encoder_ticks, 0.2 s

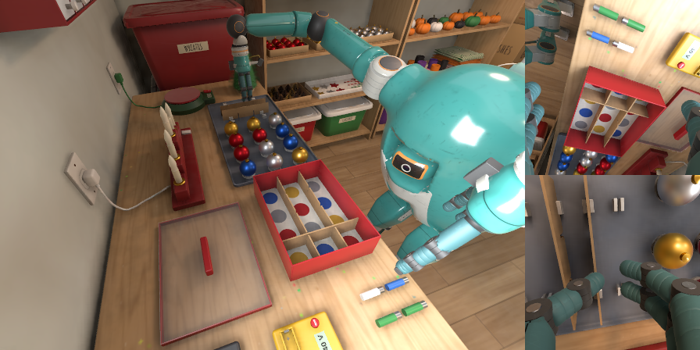R joints 110 107 -81 81 115 -93 -90, 458 -528 101, 1 17 -99, -1 99 17, 14, tips 0 -16 145, 12 15 147, -12 15 147. L joints 39 132 12 117 -36 78 57, 370 252 221, 9 -24 -97, 95 33 1, 126, tips 0 75 145, 12 -74 147, -12 -74 147. Torso joints 383. Base. Camera 655 364 534, -20 -70 -69, -95 30 -4
3297,3265,1122,2974,3354,994,1026,14,0,-16,145,12,15,147,-12,15,147,2491,3550,2187,3385,1640,2931,2701,126,0,75,145,12,-74,147,-12,-74,147,383,0,0,2048

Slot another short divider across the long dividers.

3268,3263,1109,2957,3355,1026,995,14,0,-16,145,12,14,147,-12,15,147,2492,3549,2187,3385,1640,2932,2701,126,0,75,145,12,-74,147,-12,-74,147,383,0,0,2048
